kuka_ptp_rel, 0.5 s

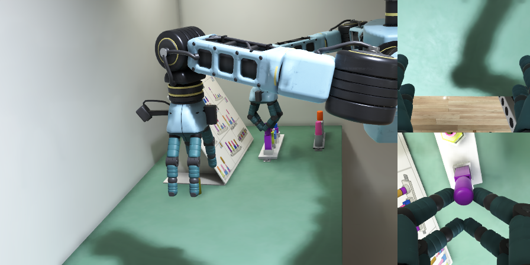R joints 72 82 -78 113 86 -85 -136, 409 -370 108, 0 1 -100, -98 22 1, 14, tips 18 -15 130, 19 15 130, -19 6 127, -19 -6 127. L joints 136 77 -124 105 102 -98 116, 424 394 249, 0 0 -100, 0 -100 0, 112, tips 19 66 131, 19 -66 131, -19 -66 131, -19 66 131. Torso joints 644. Base. Camera 170 1223 582, 27 -92 -29, -96 -25 -8

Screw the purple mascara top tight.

R: PTP_REL {A1 3.73, A2 -0.82, A3 -3.69, A4 -3.91, A5 0.54, A6 0.23, A7 53.27}
R: GRIP(0.0)
R: SET_thumb({thumb_x 0.0, thumb_y 0.9, thumb_z -0.5})
R: SET_index({index_x 0.0, index_y -1.0, index_z -0.5})
R: SET_middle({middle_x 0.0, middle_y -0.9, middle_z -0.5})
R: SET_ring({ring_x 0.0, ring_y 1.7, ring_z -0.7})
L: PTP_REL {A1 0.04, A2 0.07, A3 0.02, A4 0.05, A5 -0.02, A6 -0.05, A7 0.00}
